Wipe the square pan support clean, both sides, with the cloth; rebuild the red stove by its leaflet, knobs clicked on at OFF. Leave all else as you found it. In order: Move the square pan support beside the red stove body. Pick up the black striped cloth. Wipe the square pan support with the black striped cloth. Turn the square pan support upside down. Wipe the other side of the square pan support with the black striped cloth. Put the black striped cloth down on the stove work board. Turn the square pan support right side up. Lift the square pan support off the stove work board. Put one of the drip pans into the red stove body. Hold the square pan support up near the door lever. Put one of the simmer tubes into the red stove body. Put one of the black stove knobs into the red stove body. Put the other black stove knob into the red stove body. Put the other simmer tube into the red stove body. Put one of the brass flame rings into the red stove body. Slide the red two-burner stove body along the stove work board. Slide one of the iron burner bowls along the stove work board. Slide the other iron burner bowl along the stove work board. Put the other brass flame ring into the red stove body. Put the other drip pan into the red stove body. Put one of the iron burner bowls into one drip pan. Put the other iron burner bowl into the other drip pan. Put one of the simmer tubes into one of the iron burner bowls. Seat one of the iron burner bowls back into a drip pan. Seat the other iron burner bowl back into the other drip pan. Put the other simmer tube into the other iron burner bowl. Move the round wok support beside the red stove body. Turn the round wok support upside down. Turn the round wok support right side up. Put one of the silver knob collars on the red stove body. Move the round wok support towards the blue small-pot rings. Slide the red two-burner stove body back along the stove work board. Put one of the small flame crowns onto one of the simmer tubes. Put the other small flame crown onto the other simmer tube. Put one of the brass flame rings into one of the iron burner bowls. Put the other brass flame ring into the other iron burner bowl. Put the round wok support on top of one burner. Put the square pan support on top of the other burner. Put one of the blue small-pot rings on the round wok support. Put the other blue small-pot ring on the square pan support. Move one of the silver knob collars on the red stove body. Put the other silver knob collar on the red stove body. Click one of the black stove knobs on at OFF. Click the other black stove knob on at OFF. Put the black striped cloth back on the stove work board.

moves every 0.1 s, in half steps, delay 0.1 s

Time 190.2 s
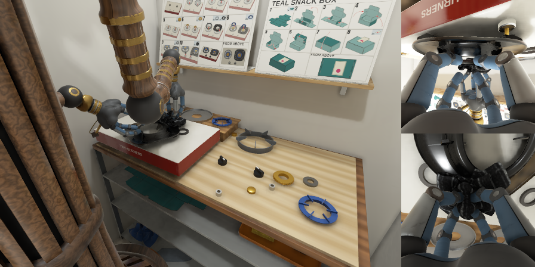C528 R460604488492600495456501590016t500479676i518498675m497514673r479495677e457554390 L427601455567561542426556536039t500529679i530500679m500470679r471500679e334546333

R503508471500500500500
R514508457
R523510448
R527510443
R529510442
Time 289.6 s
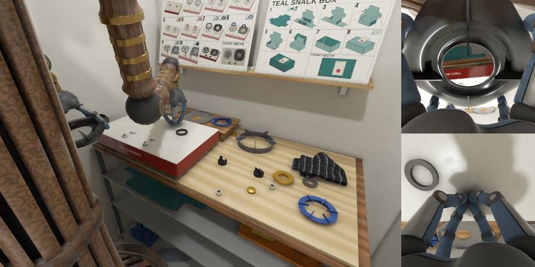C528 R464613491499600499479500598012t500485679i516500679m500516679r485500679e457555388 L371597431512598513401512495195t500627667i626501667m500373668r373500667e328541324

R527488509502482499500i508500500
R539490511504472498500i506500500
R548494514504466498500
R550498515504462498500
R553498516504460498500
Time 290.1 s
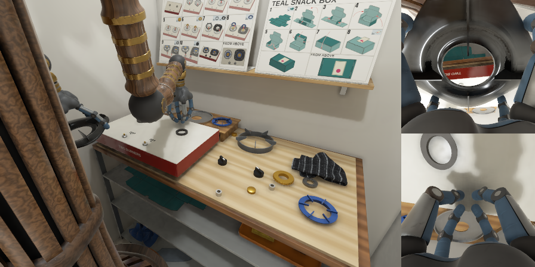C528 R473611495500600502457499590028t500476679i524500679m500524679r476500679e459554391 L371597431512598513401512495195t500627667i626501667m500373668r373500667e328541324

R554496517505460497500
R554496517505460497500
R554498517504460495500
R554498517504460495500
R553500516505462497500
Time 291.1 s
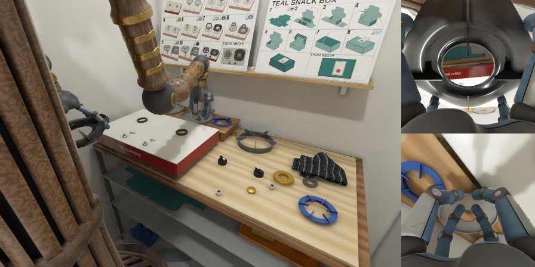C528 R500612504500600508410496544029t500476679i524500679m500524679r476500679e466551399 L371597431512598513401512495195t500627667i626501667m500373668r373500667e328541324

R502502499 Lt499461511i431498512m501569512r559499513
hold
hold
hold
R502500499499496498500
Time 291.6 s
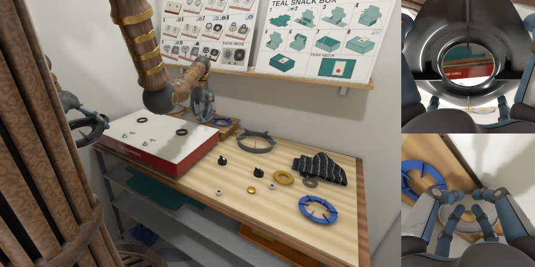C528 R500613504500600509410496542029t500476679i524500679m500524679r476500679e467551399 L371597431512598513401512495195t500627667i626500667m500373668r373500667e328541324

R505504502499490498500
R509510504500486500500
R512516505498484501500
R511518503497486499500
R507518501499490498500
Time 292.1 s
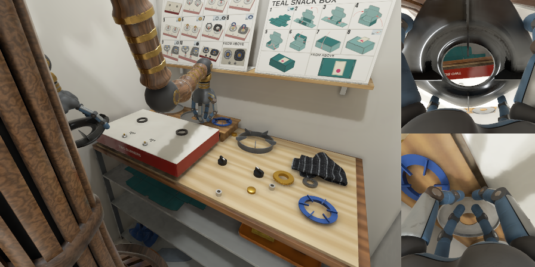C528 R503616505500600507405497532029t500476679i524500679m500524679r476500679e468550401 L371597431512598513401512495195t500627667i626500667m500373668r373500667e328541324

R502518499500494500500
R499514498
R499508498
R499504498
Rm500501500
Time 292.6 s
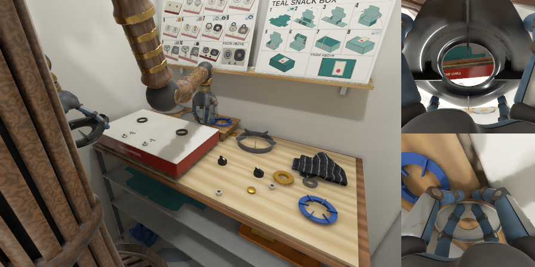C528 R503620506499600507404497529028t500476679i524500679m500523679r476500679e469550403 L371597431512598513401512495195t500627667i626500667m500373668r373500667e328541324

hold
Rm500502501
Rm500503501
Rt500502500i497500500m500500501r502500500
Rt500504500i495500500m500497501r504500500
R499502498t500504500i495500500r504500500
Rt500504500i495500500m500497501r505500500
Rt500504500i495500500m500496501r505500500
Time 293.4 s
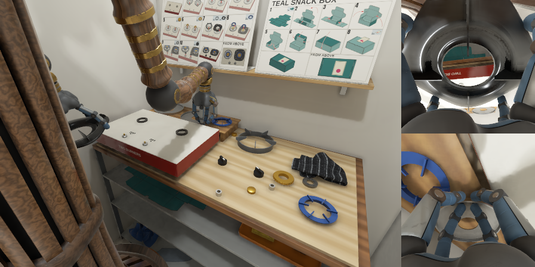C528 R503620506499600507404497529021t500480679i520500679m500520678r479500679e469550403 L371597431512598513401512495195t500627667i626500667m500373668r373500667e328541324

Rt500504500i495500500m500496501r505500500 Lt499460511i431500512m502568512
Rt500505500m500496500r505500500
Rt500499500i500500499m500495500r505500500
Ri500500499r505500500
Rm500496501r505500500
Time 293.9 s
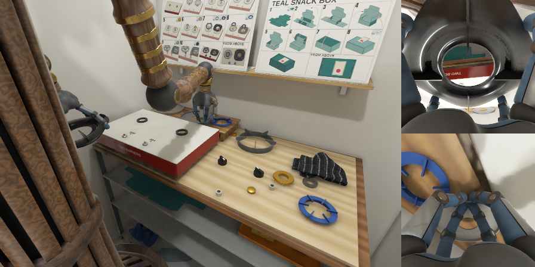C528 R503620506499600507404497529011t500483679i517500679m500513678r486500679e469550403 L371597431512598513401512495195t500627667i626501667m500373668r373500667e328541324

Rm500501500r506500500
Rr506500500
Rt500515492i479501487m499479487r521500486
Rt500528481i460500469m499459468r539500466
Rt500536472i450501453m499449451r549500447
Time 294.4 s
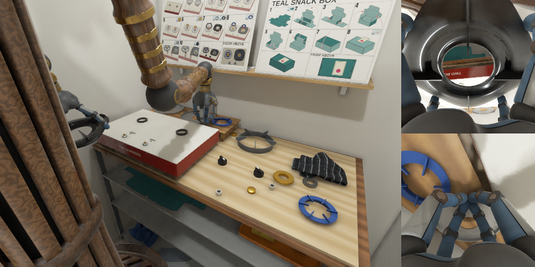C528 R503620506500600507404497529006t500485677i512498677m501511678r492500679e469550403 L371597431512598513401512495195t500627667i626501667m500373668r373500667e328541324

Rt500533474i456504459
Rt500531475r548500450
Ri455503457m498453453
hold
hold
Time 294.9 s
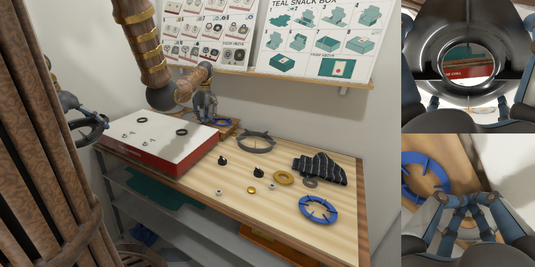C528 R503619506500600507404498529000t500489675i511496676m502508676r493499677e469550403 L371597431512598513401513495195t500627667i626501667m500373668r373500667e328541324

R499500498500500500500
hold
hold
R499500498
R499498498
hold
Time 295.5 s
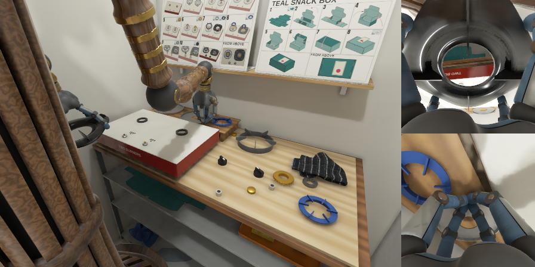C528 R504619506500600507404498529000t500489675i511496676m502508676r494499677e469550403 L371597431512598513401512495195t500627667i626501667m500373668r373500667e328541324

Ri456504457m499454453r546502451
Rt500529475
Rt500528475i457505457m500455453r545503451
Rt500524479i461505463m500459460r541503458
Rt500510491i479506483m501479481r521503480
Rt500493501i504506500m501506498r493504498
Rt500487504i514507504m501516503r482505503
Rt500487504i515507505m501515504r482505505
Rt500492503i513503505r488502504
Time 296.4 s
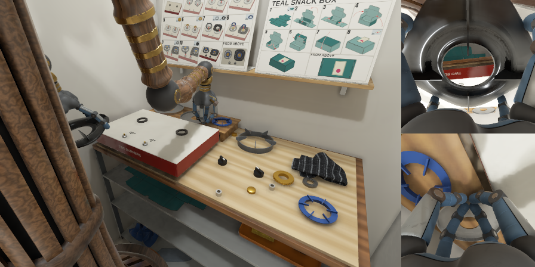C528 R504619506500600507404498529018t500480676i519502677m503518676r483503677e469550403 L371597431512598513401512495195t500627667i626501667m500373668r373500667e328541324

R498500496t500498502i504500502m500504502r496499502 Lt499460511
R497506495503500501500t500501501i499499500m499500501r500498501 Lt499460511
R500508496504500503500i497498499m498499500r501498500 Lt499460511m501567512
R500504496505500504500t500502500i497498499 Lt499460511
R501504497505500504500i497498499m498498500r501499499 Lt499460511
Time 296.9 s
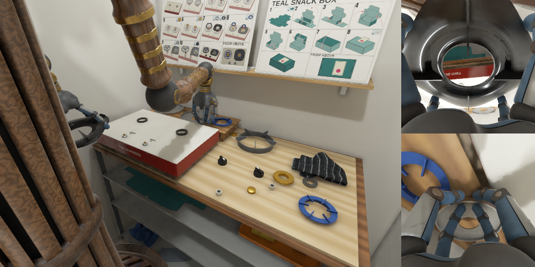C528 R503620506498600509404496529027t500477678i524502679m503523679r477502680e469550402 L371597431512598513401512495195t500627667i626501667m500373668r373500667e328541324

R501504497504500503500i497497499m497498500 Lt499460511
R499502498503500501500m497498500r501499500 Lt499460511
R498502496t500503498i495499497m499495497r507499497 Lt499460511
Rt500508496i488501494m500488494r514499493 Lt499460511
Rt500512493i482500490m500483490r519499489 Lt499460511
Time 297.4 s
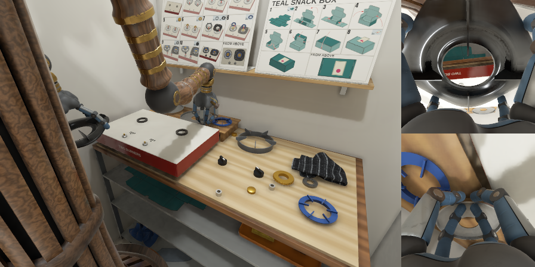C528 R503620506496599511404493528020t500480677i519500677m500519677r481501677e469550400 L371597431512598513401512495195t500627667i626501667m500373668r373500667e328541324

Rt500510495m500486492r515500491 Lt499460511
R499498498t500503499i494501497m500495497r506500497 Lt499460511
Rt500498501i500502500m500500501r500500501 Lt499460511
Lt499459511
Rt500500501i499502499m500499499r501500499 Lt499459511
Rt500500501i499501499m500499499r501500499 Lt499459511
Rt500499500i501501500m500501500r499500500 Lt499459511
Rt500500501i500501501m500500501r500500501 Lt499459511
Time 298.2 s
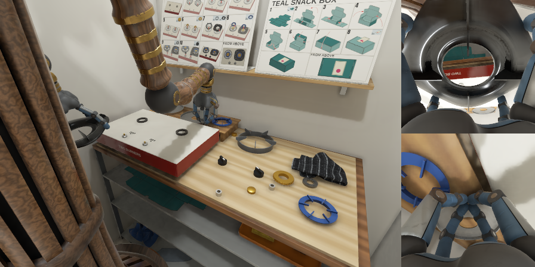C528 R503620506496599511404493528009t500484675i513499674m500513674r488500674e469551400 L371597431512598513401512495195t500627667i626500667m500373668r373500667e328541324

Lt499459511
Rt500501500m500499500 Lt499459511
R499502498t500502499i497501499m500496499r503499499 Lt499459511
R499504498t500503498i495501498m500495498r505499498 Lt499459511
R499504498t500504498i494501497m500494497r506499497 Lt499459511
R499506498i494501497m500494496r507500496 Lt499459511i432499512
R499508498t500505498i493501497m500493496r508500496 Lt499459511
Ri492502496m500492496r508500496 Lt499459511
Lt498459511
Lt498459511
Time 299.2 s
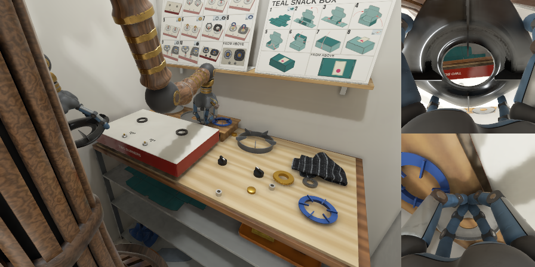C528 R503621506496599511404493528006t500486676i512499675m500512675r489501674e469550401 L371597431512598513401512495195t500626667i626500667m500373668r373500667e328541324

Rr508499495 Lt498459511
Rm501492495 Lt498459511
Lt498459511
R499504498 Lt498459511
R499498498497500499500 Lt498459511
R497490499495500498500 Lt498459511
R498480501493500495500 Lt498459511
R499470503490500494500t500501499i497502498m501497499r503499499 Lt498459511
R497466504487500493500 Lt498459511
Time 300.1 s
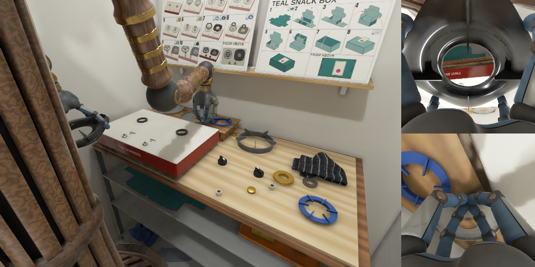C528 R504618506499600507404497529007t500486676i512499675m500512675r489501674e469550402 L371597431512598513401512495195t500626667i626500667m500373668r373500667e328541324

R496466505487500493500t500502499i496503498m501496498r504499498 Lt498459511
R495468503487500493500t500504498i494501497m499494497r506500497 Lt498459511
R496474505488500495500t500505498i493500497m499492496r507500496 Lt498459511
R496482502492500497500t500496503i506500504m499505504r494500504 Lt498459511
Rt500499503i503501504m500502504r497500504 Lt498459511
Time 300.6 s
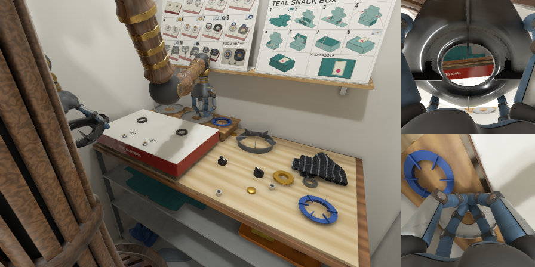C528 R503611507504600496404505529005t500487676i511499675m500512675r490500675e470547409 L371597431512598513401512495195t500626667i626500667m500373668r373500667e328541324

Rt500501502 Lt498459511
Rt500504501i498500502m500497501r502500502 Lt498459511
R499498498t500505500i496500500m500495500r504500500 Lt498459511
Rt500505500i495500500m500495500r505500500 Lt498459511
Rt500502500i499500500m500499500r502500500 Lt498459511
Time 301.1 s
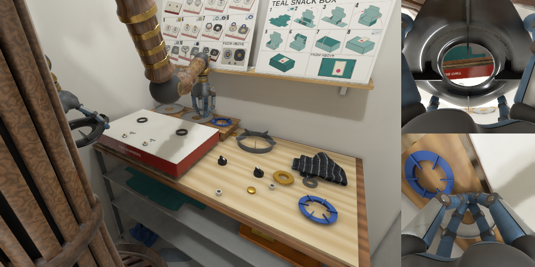C528 R503610507504600495404506529005t500488680i513500679m500513680r488500680e470546410 L371597431512598513401512495195t500626667i626500667m500373668r373500667e328541324

Rt500493499i506500499m500506499r494500499 Lt498459511
R498500496503500501500t500487499i511500499m500512499r488500499 Lt498459511
R500502496505500502500t500487499i512500499m500512499r487500499 Lt498459511
R502504495507500501500 Lt498459511
R502504495508500503500t500497500 Lt498459511
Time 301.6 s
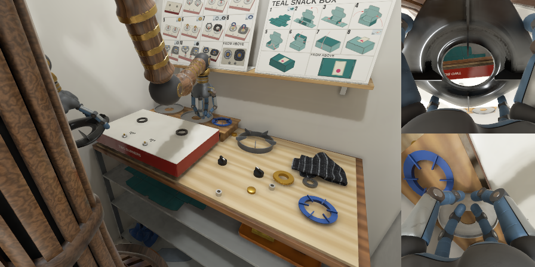C528 R503611507504600497404504529027t500476679i523500678m500523679r477500679e470547409 L371597431512598513401512495195t500626667i626500667m500373668r373500667e328541324

R501508493508500503500 Lt498459511
R501510493510500502500 Lt498459511
R501508493511500503500 Lt498459511m502566512
R501510493509500504500 Lt498459511
R501514493506500504500 Lt498459511
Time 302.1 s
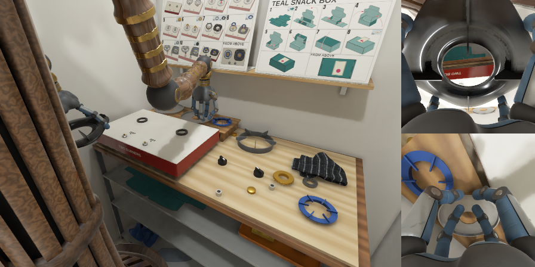C528 R504613506501600506404499529032t500474679i525500678m500525679r474500679e469549404 L371597431512598513401512495195t500626667i626500667m500373668r373500667e328541324

R501516497504500500500 Lt498459511
R501520497 Lt498459511
R498520496 Lt498459511
R498516496 Lt498459511
R499510498503500501500 Lt498459511
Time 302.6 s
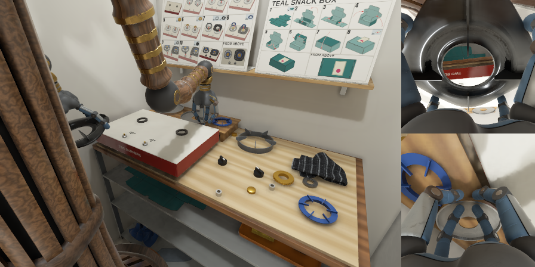C528 R504619505500600508404498529032t500474679i525500678m500525679r474500679e469550401 L371597431512598513401512495195t500626667i626500667m500373668r373500667e328541324

R499506498 Lt498459511
R499504498500500500500 Lt498459511
Ri501500501 Lt498459511
Rm500501501 Lt498459511
Lt498459511
Rt500501500i500500501r501500500 Lt498459511
R498502496t500505500i495500500m499496501r505500500 Lt498459511
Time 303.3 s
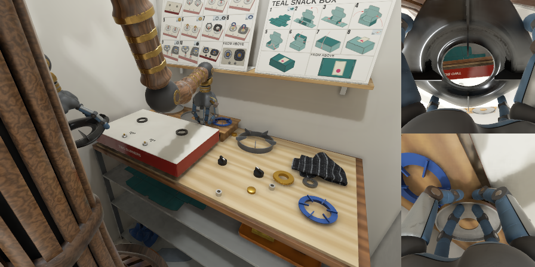C528 R504620506500600509404497529031t500474679i525500679m500525678r474500679e469550401 L371597431512598513401512495195t500626667i626500667m500373668r373500667e328541324

Rt500505500 Lt498459511
Rt500505500i494500500m500495500r505500500 Lt498459511
Rt500505500i494500500m500495500r505500500 Lt498459511
Rt500505500i494500500m500495500r505500500 Lt498459511
Rt500505500i494500500m500496501r506500500 Lt498459511
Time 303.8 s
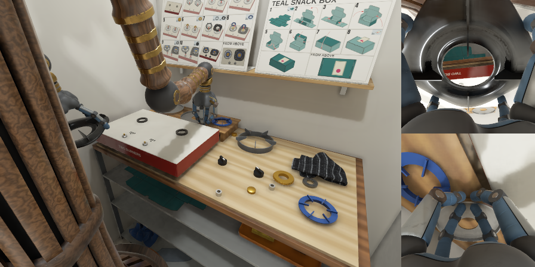C528 R503620506500600509404497529019t500481679i519500679m500519678r480500679e469550401 L371597431512598513401512495195t500626667i626500667m500373668r373500667e328541324

Rt500505500i494500500m500496501r506500500 Lt498459511
Rt500505499i494500499m500495500r506500499 Lt498459511
Rt500501500m500499500r504500499 Lt498459511
Rt500511493i483500489m501485490r516499490 Lt498459511
Rt500525482i464501471m501465473r535499473 Lt498459511
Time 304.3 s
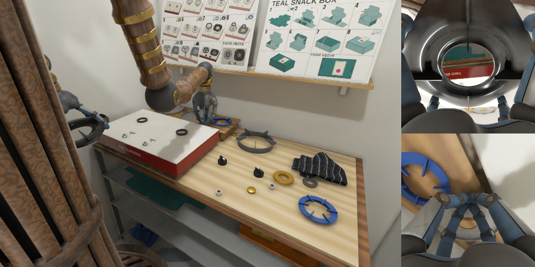C528 R503619506499600509404497529009t500486679i513499680m499514679r486501680e469550401 L371597431512598513401512495195t500626667i626500667m500373668r373500667e328541324

Rt500536470i451501452m501452454r548499454 Lt498459511
Rt500536470i451501451m501452454r547498454 Lt498459511
R498502496t500535471i452501453m501453455r547499454 Lt498459511
Lt498459511
Rt500534472m502454456 Lt498459511
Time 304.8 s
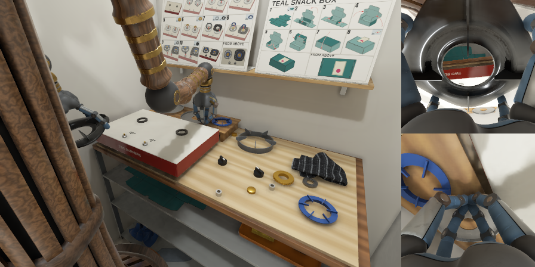C528 R504620505500600509404497529002t500489677i509499677m499511676r490501677e469550401 L371597431512598513401512495195t500626667i626500667m500373668r373500667e328541324

Ri453501453 Lt498459511m501566512
R499504498 Lt498459511
Lt498459511
Lt498459511
Lt498459511
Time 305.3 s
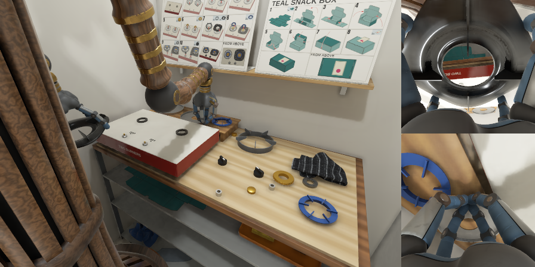C528 R504620505500600509404497529002t500489677i509499677m499511676r490502677e469550401 L371597431512598513401512495195t500626667i626500667m500373668r373500667e328541324

Lt498459511
Lt498459511
Lt498459511
Lt498459511r560498513
Lt498459511
R499498498 Lt498459511
R499494498497500499500 Lt498459511
R499490498496500497500 Lt498459511r560499513
R497478499493500495500t500534471i453502453 Lt498459511
R496464502487500493500 Lt498459511
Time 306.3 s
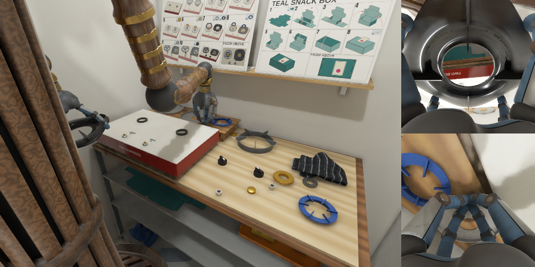C528 R504619505501600507404499529002t500489677i509499677m500511676r491501676e469550402 L371597431512598513401512495195t500626667i626500667m500373668r373500667e328541324

R497458504485500492500 Lt498458511
R496458506485500492500 Lt498458511
R494466505488500495500t500534472 Lt498459511
R496474505491500496500m500454455 Lt498459511
R498486501t500531474i451501451 Lt498459511
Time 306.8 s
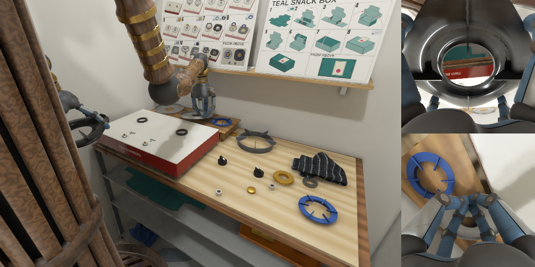C528 R503610506507600496405508529000t500492675i510499678m500510676r492501676e470547409 L371597431512598513401512495195t500626667i626500667m500373667r373500667e328541324

R499492498 Lt498459511
Lt498458511
Lt498458511
Lt498459511
R497498495 Lt498459511
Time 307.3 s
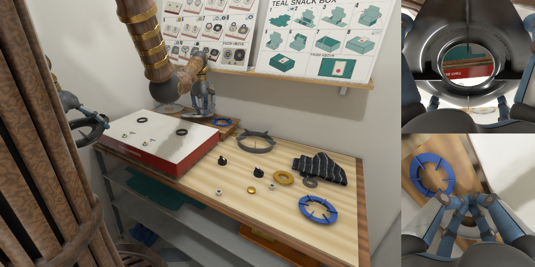C528 R503608506508599493405510528000t500492675i510499678m500510676r492501676e470546411 L371597431512598513401512495195t500626667i626500667m500373667r373500667e328541324

R493498490 Lt498458511
R486498482 Lt498458511
R480498474 Lt498458511
R476500467 Lt498458511
R476502465 Lt498458511
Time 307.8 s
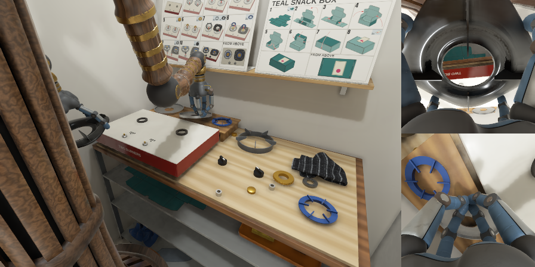C528 R500608502508599494405510529000t500492675i510499678m500510676r492501676e468548407 L371597431512598513401512495195t500626667i626500667m500373667r373500667e328541324

R476502465501500502500 Lt498458511
R476504465 Lt498458511
R476506465504500503500 Lt498458511
R476506465506500504500t500501499i491500495m501494497r507500496 Lt498458511
R475508464506500504500t500515489i471500478m502474481r527500480 Lt498458511
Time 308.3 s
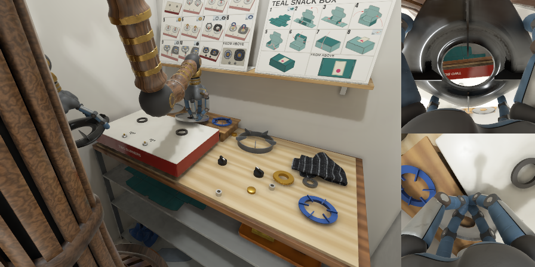C528 R494610494507600496405508529000t500491675i509500677m498510676r491500676e465552397 L371597431512598513401512495195t500626667i626500667m500373667r373500667e328541324

R475508464506498504500t500528478i455499458m501458462r543500460 Lt498458511
R478508466506498504500t500532473i452499451m501454455r547500453 Lt498458511
R478508466507500505500t500531474 Lt498458511
R482508473506500504500 Lt498458511
R488506481504500503500 Lt498458511
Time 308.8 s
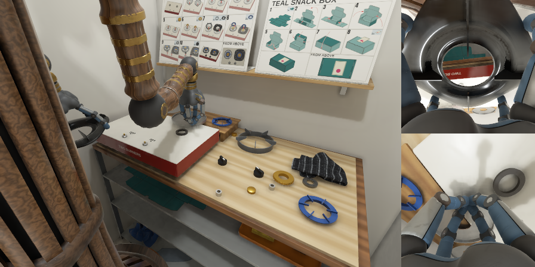C528 R488612485503600503404502529000t500492675i508502677m498510676r491500677e460555384 L371597431512598513401512495195t500626667i626500667m500373667r373500667e328541324

R495504489 Lt498458511
R497504495 Lt498458511
Lt498458511
Lt498458511
Lt498458511
R497504495 Lt498458511
